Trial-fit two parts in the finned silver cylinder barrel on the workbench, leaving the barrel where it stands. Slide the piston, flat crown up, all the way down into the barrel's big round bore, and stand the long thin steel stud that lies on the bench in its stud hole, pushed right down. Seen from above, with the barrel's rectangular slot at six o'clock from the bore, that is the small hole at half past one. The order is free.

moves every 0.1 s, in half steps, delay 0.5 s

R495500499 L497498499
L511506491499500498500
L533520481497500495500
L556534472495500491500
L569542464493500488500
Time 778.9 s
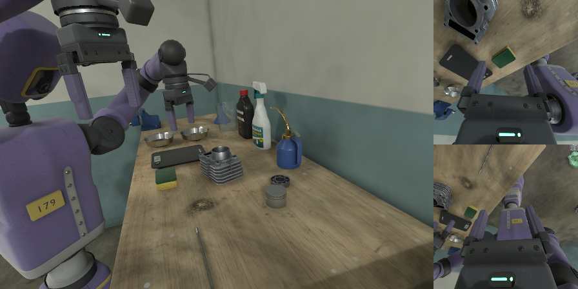C519 R463512329500600500450500413068e413489325 L473538404500600500450500413068e439506445

L576544460493500488500
L578544459492500486500
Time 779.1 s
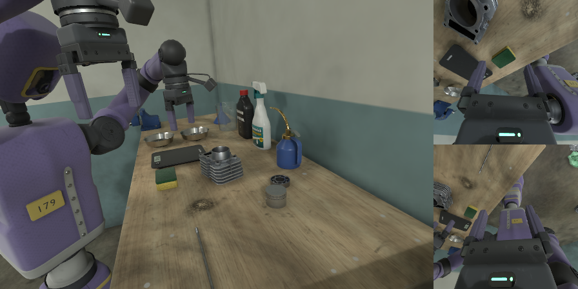C519 R463511329500600500450500413068e413489325 L474538403500600500450500413068e439506445

L578544459494500485500
L578544459494500485500
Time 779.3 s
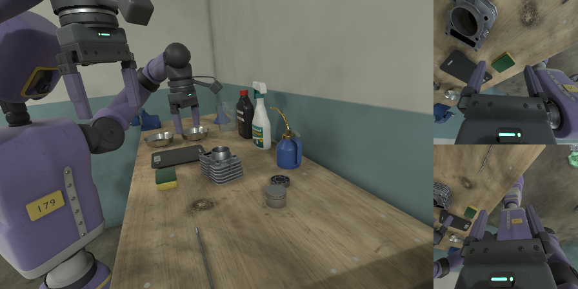C519 R463511329500600500450500413068e413490325 L478541401502600499450500413068e441505444

L578544459492500486500
L578546459492500486500
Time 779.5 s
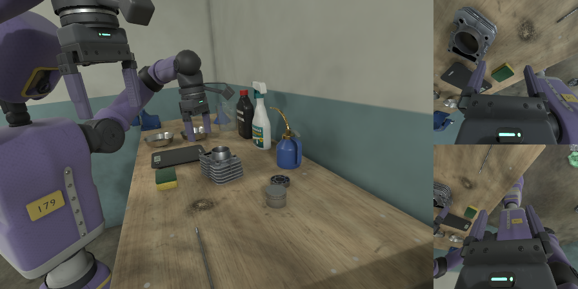C519 R464511329500600500450500413068e413489325 L489547396507600496450500413068e447504439

L578544459492500486500
L576544460492500486500
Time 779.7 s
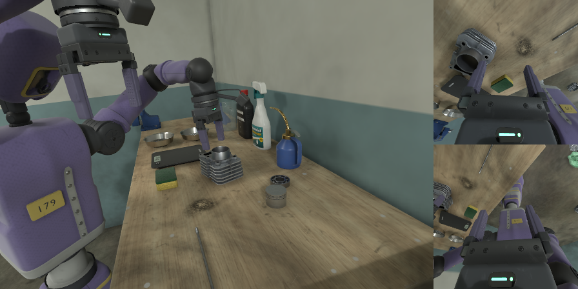C519 R464511329500600500450500413068e413489325 L498552391511599494450500413068e452504434

L566538466493500488500
L551528472494500490500
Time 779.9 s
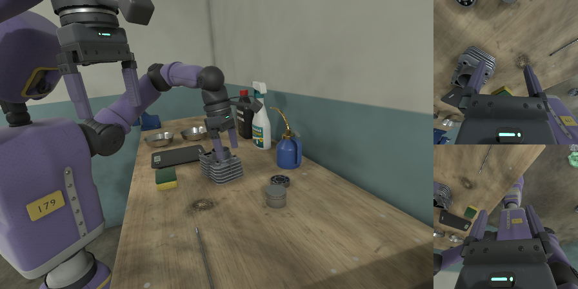C519 R464511329500600500450500413068e413489325 L507557387516598491450500413068e457505429

L529516483
L510506494
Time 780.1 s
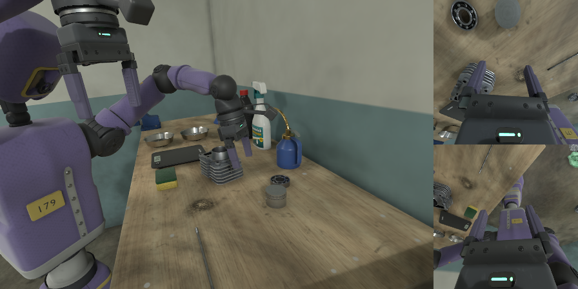C519 R464511329500600500450500413068e413489325 L514561384519598489450500413068e460505426

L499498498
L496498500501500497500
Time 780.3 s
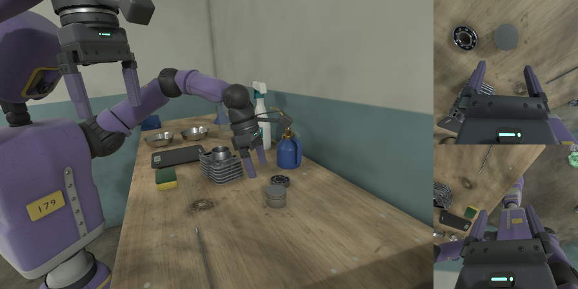C519 R464511329500600500450500413068e413489325 L522566379523596487450500413068e465508420

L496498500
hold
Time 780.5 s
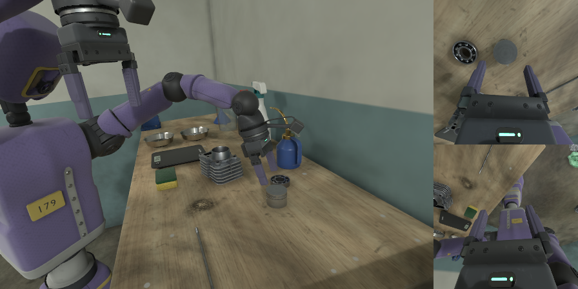C519 R464511329500600500450500413068e413489325 L528569376526596485450500413068e469512414

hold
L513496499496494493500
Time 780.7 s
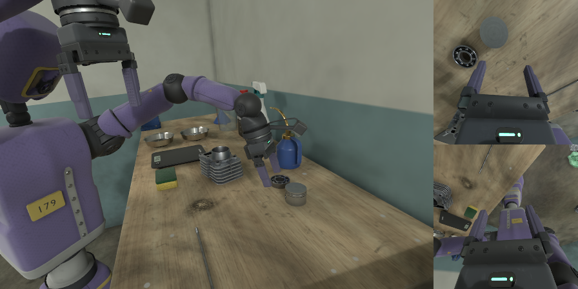C519 R464511329500600500450500413068e412489325 L528570376526595485450500413068e469512414

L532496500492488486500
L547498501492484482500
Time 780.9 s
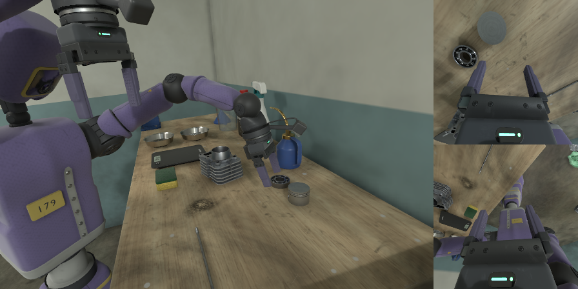C519 R463511329500600500450500413068e413489325 L528570376527595485450500413068e469512414

L553496499490482478500
L544496500491484480500
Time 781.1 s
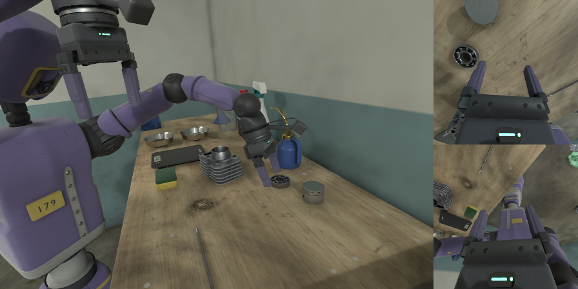C519 R464511329500600500450500413068e413489325 L528570376527595485450500413068e469512414

L531496501494488485500
L514496501498492492500
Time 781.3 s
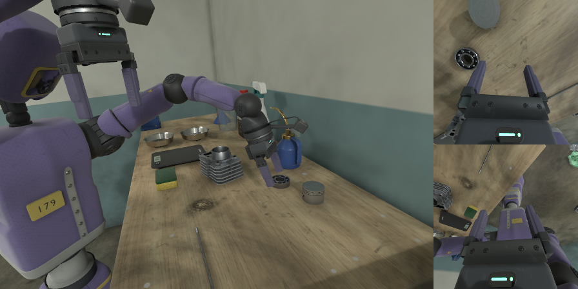C519 R463511329500600500450500413068e413489325 L532569376532593484454500411068e470513414

hold
hold
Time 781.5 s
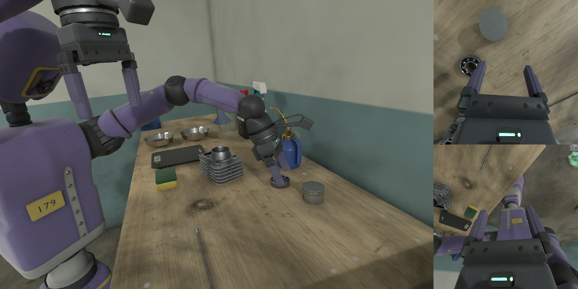C519 R464511329500600500450500413068e413489325 L539569376540590483460500408068e471514412

hold
hold
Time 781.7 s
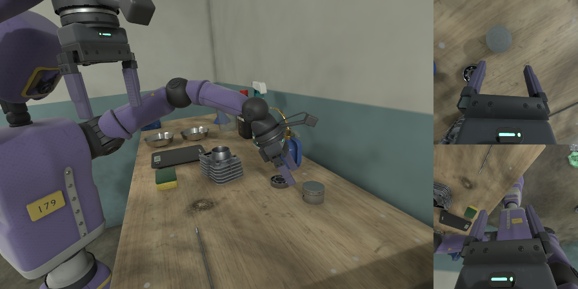C519 R464511329500600500450500413068e413489325 L543569377546587482465500406068e471515411

hold
L491496501
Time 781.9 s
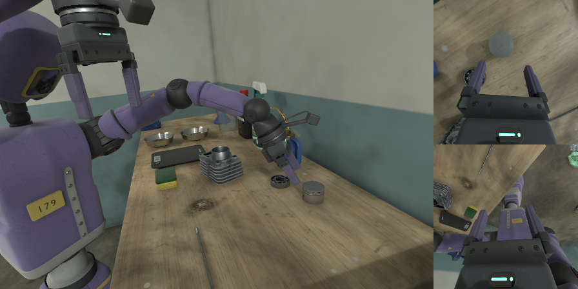C519 R464511329500600500450500413068e413489325 L544569377547587483466500406068e472515410

L490496499
hold
L493498500
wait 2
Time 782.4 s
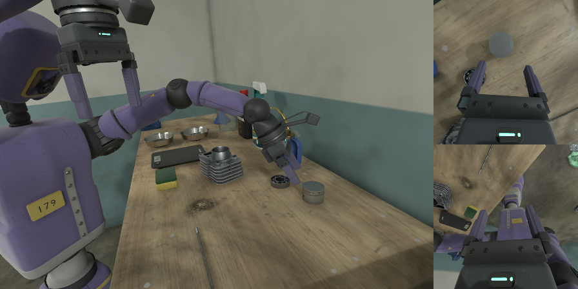C519 R464511329500600500450500413068e413489325 L544569377547587483466500406068e472515410

L506498499497500495500
L518498499495500487500
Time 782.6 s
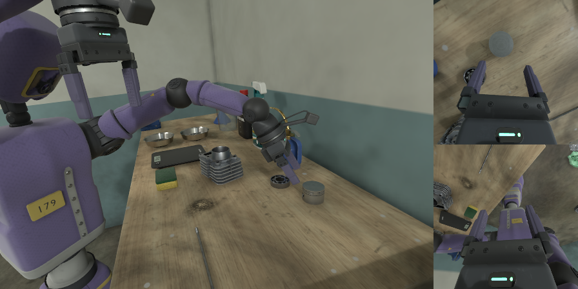C519 R464511329500600500450500413068e413489325 L543569377547587483466500406068e471515411

L526496501494500482500
L528496500494500482500
L521498500495500484500
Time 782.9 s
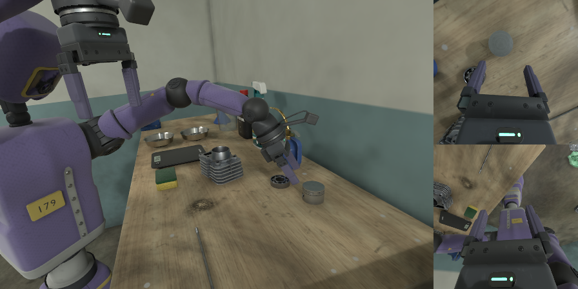C519 R464511329500600500450500413068e413489325 L543569377547587483466500406068e471515411

L514496501495500487500
L504496500
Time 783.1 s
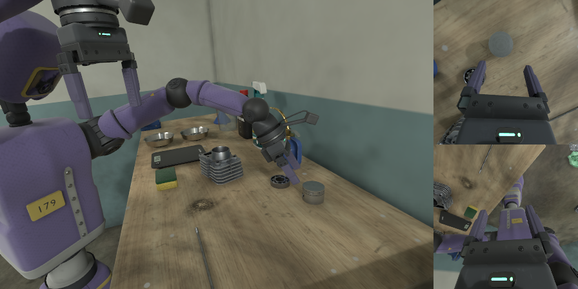C519 R463511329500600500450500413068e413489325 L545569376549585482466499406068e472516411

hold
hold
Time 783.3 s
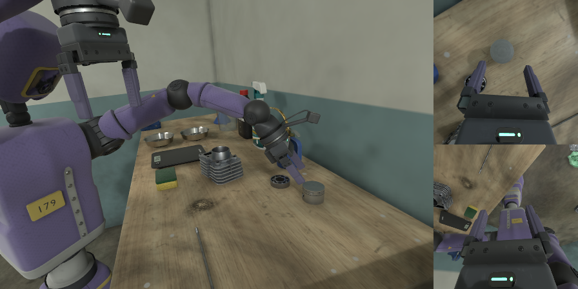C519 R464511329500600500450500413068e413489325 L548569377555581480466500406068e472517410

hold
L502518496
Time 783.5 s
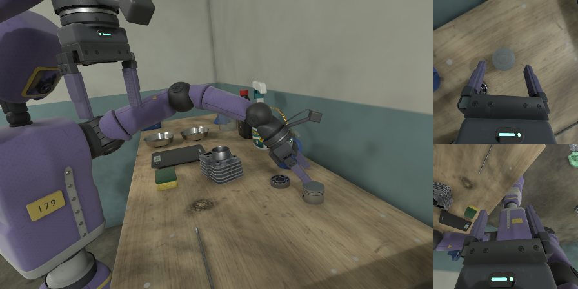C519 R464511329500600500450500413068e413489325 L551569377559578479466500406068e473518410

L510538494502500499500
L509540495
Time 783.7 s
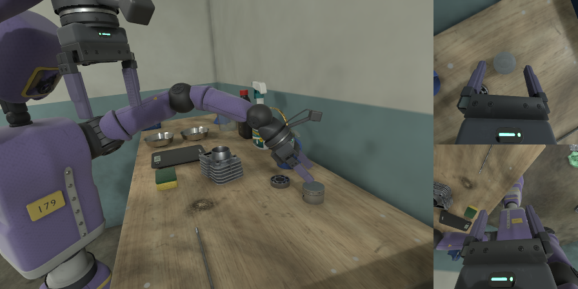C519 R464511329500600500450500413068e413489325 L552569377560577478466499406068e473518410

L501530497
L496524498
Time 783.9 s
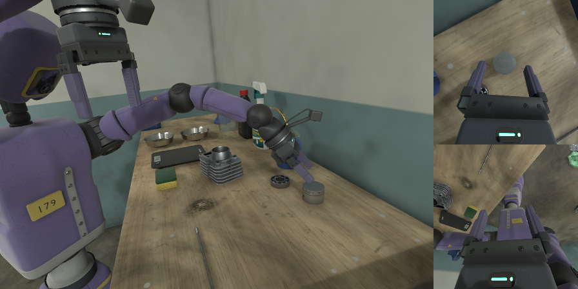C519 R464511329500600500450500413068e413489325 L552569377560577478466499406068e473518410

L495520499
L493512500
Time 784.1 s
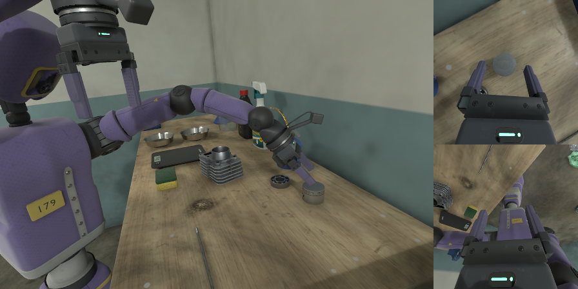C519 R463511329500600500450500413068e413489325 L553572376560577478466500406068e473520409

hold
hold
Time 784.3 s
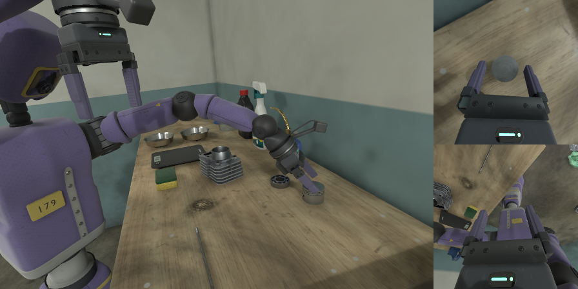C519 R464511329500600500450500413068e413489325 L555577376560577478466500406068e475525407

hold
hold
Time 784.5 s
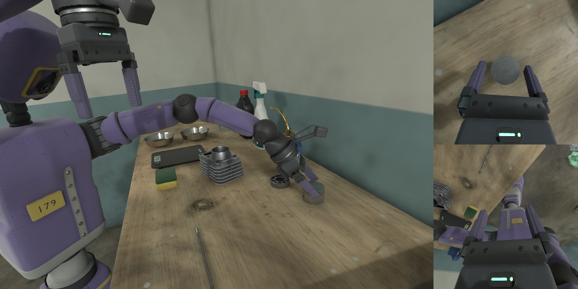C519 R464511329500600500450500413068e412489325 L555579376560577478466500406068e475525406

hold
hold
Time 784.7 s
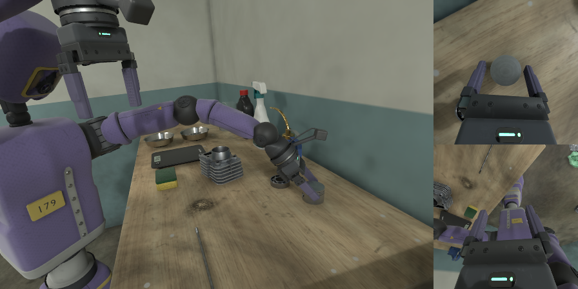C519 R464511329500600500450500413068e412489325 L555580376560577478466500406068e475527406

hold
L493496500500500500460
L493496500500500500460
L493498500500500500460
L493498500500500500460
L493498500499500498460
L493498500499500498490
R499516503500506500464 L489484502500500500490
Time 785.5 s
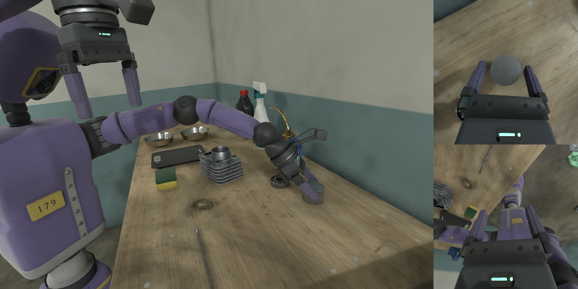C519 R464511329500600500450500413068e413489325 L555580375560577478466500406068e475526406

R507542508500514500500e504504486 L486462504500500500490
R513564514500522500500e507508477 L475442512
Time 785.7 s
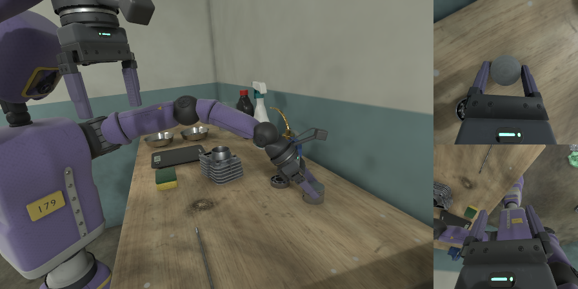C519 R464511329500600500450500413068e413489325 L555580375560577478466500406051e475527406

R519580517500528500500e519520477 L453436530502504499500
R524590521499532498500e531530477 L435434543502506499500
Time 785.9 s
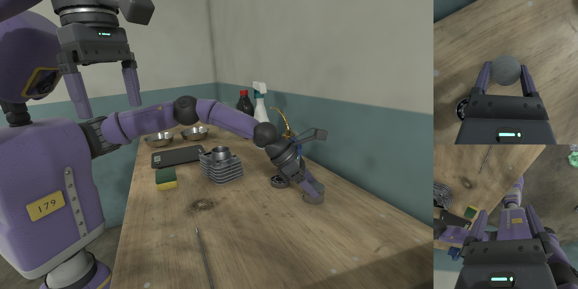C519 R464511329500600500450500413068e413489325 L555580376560576478466500406051e475527406

R525592523501534497500e536536479 L429434549500506500500e453450569
R524592521502534499500e539542487 L427436550501506502500
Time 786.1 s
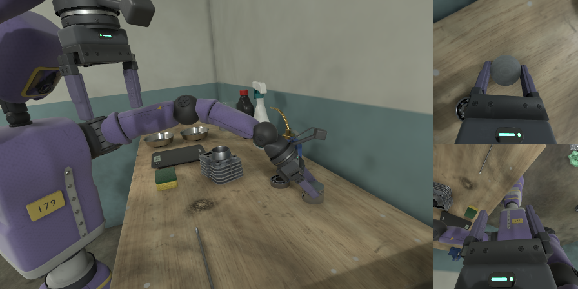C519 R464513329500600500448500414066e412489325 L554579376560577478466500406051e475526407

R526592520502534499500e542544496 L425438551501506502500
R527592519499532498500e543548503 L424446552500506500500
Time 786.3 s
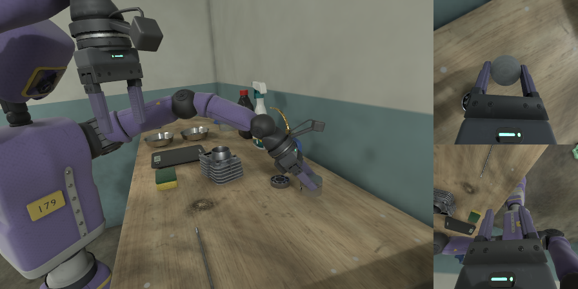C519 R466520331499600500442500419037e412489322 L553573377561576478466500406051e474521410

R526590520499532498500e545558502 L421460555500506500500
R524586518501532497500e542562505 L421474555501506502500e440526568
